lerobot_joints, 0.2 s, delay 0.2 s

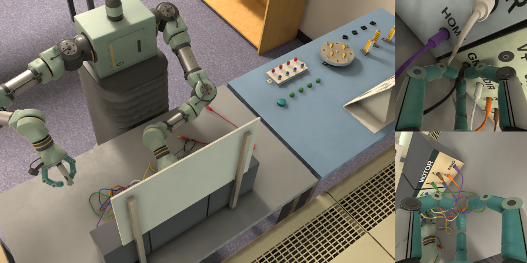R joints 68 82 -49 113 109 -92 -132, 490 -451 1090, 55 8 -83, -82 -13 -56, 27, tips 0 -21 132, 18 11 133, -18 11 132. L joints 66 0 -93 83 32 -98 -59, 638 -93 907, 89 -2 -45, 45 -4 89, 13, tips 0 14 133, 13 -7 133, -12 -7 133. Torso joints 382. Base. Camera 1300 -538 2317, -49 37 -79, 57 82 3
{"right_j1.pos": 67.9, "right_j2.pos": 82.2, "right_j3.pos": -49.1, "right_j4.pos": 113.1, "right_j5.pos": 109.5, "right_j6.pos": -91.6, "right_j7.pos": -131.6, "right_grip.pos": 19, "right_thumb_x.pos": 0.0, "right_thumb_y.pos": -21.4, "right_thumb_z.pos": 132.5, "right_index_x.pos": 18.4, "right_index_y.pos": 11.1, "right_index_z.pos": 132.8, "right_middle_x.pos": -18.5, "right_middle_y.pos": 11.1, "right_middle_z.pos": 132.3, "left_j1.pos": 65.8, "left_j2.pos": 0.1, "left_j3.pos": -93.0, "left_j4.pos": 83.3, "left_j5.pos": 32.5, "left_j6.pos": -98.2, "left_j7.pos": -59.2, "left_grip.pos": 9, "left_thumb_x.pos": 0.0, "left_thumb_y.pos": 14.5, "left_thumb_z.pos": 133.2, "left_index_x.pos": 12.6, "left_index_y.pos": -6.7, "left_index_z.pos": 133.0, "left_middle_x.pos": -12.2, "left_middle_y.pos": -7.1, "left_middle_z.pos": 133.2, "t1.pos": 381.8, "forward.pos": 0.0, "left.pos": 0.0, "turn_left.pos": 0.0}

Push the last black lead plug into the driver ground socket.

{"right_j1.pos": 67.9, "right_j2.pos": 82.2, "right_j3.pos": -49.1, "right_j4.pos": 113.1, "right_j5.pos": 109.5, "right_j6.pos": -91.6, "right_j7.pos": -131.7, "right_grip.pos": 19, "right_thumb_x.pos": 0.0, "right_thumb_y.pos": -21.3, "right_thumb_z.pos": 132.5, "right_index_x.pos": 18.2, "right_index_y.pos": 11.3, "right_index_z.pos": 132.6, "right_middle_x.pos": -18.8, "right_middle_y.pos": 11.2, "right_middle_z.pos": 132.7, "left_j1.pos": 65.8, "left_j2.pos": 0.0, "left_j3.pos": -93.0, "left_j4.pos": 83.1, "left_j5.pos": 32.4, "left_j6.pos": -97.9, "left_j7.pos": -59.3, "left_grip.pos": 0, "left_thumb_x.pos": 0.0, "left_thumb_y.pos": 3.8, "left_thumb_z.pos": 126.1, "left_index_x.pos": -1.8, "left_index_y.pos": 1.1, "left_index_z.pos": 122.4, "left_middle_x.pos": 1.5, "left_middle_y.pos": 0.9, "left_middle_z.pos": 122.6, "t1.pos": 381.8, "forward.pos": 0.0, "left.pos": 0.0, "turn_left.pos": 0.0}
